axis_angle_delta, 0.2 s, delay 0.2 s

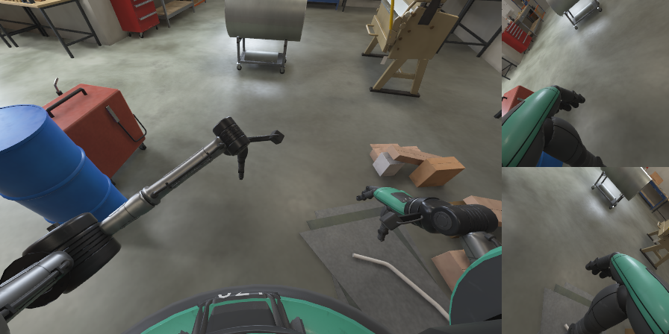R 297 -358 192, 0 0 -100, 100 0 0, 96, tips 15 -12 123, 21 106 124, 4 106 125, -13 107 122, -28 104 102. L 497 -9 230, 0 0 -100, -100 0 0, 96, tips 15 12 123, 21 -106 124, 4 -106 125, -13 -107 122, -28 -104 102. Base. Head -5 50. Camera 78 -7 701, 64 -6 -77, -9 -100 0

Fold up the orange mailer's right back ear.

right position: 0.0 0.0 0.0
left position: 0.0 0.0 0.0
base: 6.0 0.9 -1.5
head: 0.1 0.0
